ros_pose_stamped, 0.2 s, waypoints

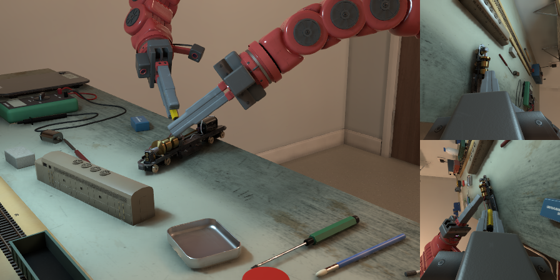R 553 -290 908, 29 83 -47, -15 -45 -88, 10. L 593 -211 900, 74 -37 -56, 34 -52 78, 0. Camera 991 447 1140, -54 -78 -32, -82 58 -3
right_pose: {position: {x: 0.5531, y: -0.2899, z: 0.9082}, orientation: {x: -0.846, y: 0.142, z: -0.089, w: 0.506}}
right_gripper: {position: 0.0099}
left_pose: {position: {x: 0.5932, y: -0.2107, z: 0.9000}, orientation: {x: 0.817, y: 0.339, z: 0.304, w: 0.354}}
left_gripper: {position: 0.0000}

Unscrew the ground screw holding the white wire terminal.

right_pose: {position: {x: 0.5542, y: -0.2890, z: 0.9061}, orientation: {x: -0.846, y: 0.142, z: -0.089, w: 0.506}}
right_gripper: {position: 0.0005}
left_pose: {position: {x: 0.5924, y: -0.2111, z: 0.8950}, orientation: {x: 0.820, y: 0.340, z: 0.299, w: 0.351}}
